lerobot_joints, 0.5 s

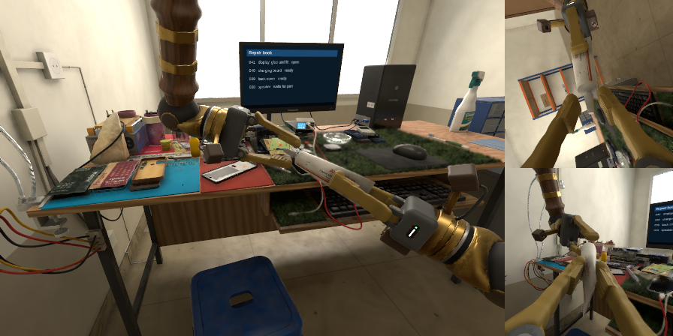R joints 67 13 70 64 47 -54 -140, 504 110 872, 11 96 27, 97 -5 -22, 10. L joints 115 3 -24 100 -78 89 111, 514 210 901, 41 -86 -32, -16 28 -95, 24. Torso joints 352. Camera 165 52 1031, 76 52 -40, 56 -83 -1
{"right_j1.pos": 66.8, "right_j2.pos": 13.4, "right_j3.pos": 69.9, "right_j4.pos": 64.1, "right_j5.pos": 47.5, "right_j6.pos": -53.9, "right_j7.pos": -140.4, "right_grip.pos": 10, "left_j1.pos": 115.1, "left_j2.pos": 2.8, "left_j3.pos": -24.4, "left_j4.pos": 99.9, "left_j5.pos": -78.1, "left_j6.pos": 88.7, "left_j7.pos": 111.2, "left_grip.pos": 24, "t1.pos": 352.4}

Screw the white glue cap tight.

{"right_j1.pos": 66.7, "right_j2.pos": 13.3, "right_j3.pos": 69.9, "right_j4.pos": 63.8, "right_j5.pos": 47.4, "right_j6.pos": -54.1, "right_j7.pos": -140.4, "right_grip.pos": 8, "left_j1.pos": 104.0, "left_j2.pos": 6.8, "left_j3.pos": -24.1, "left_j4.pos": 68.6, "left_j5.pos": -100.4, "left_j6.pos": 103.7, "left_j7.pos": 124.3, "left_grip.pos": 24, "t1.pos": 353.4}
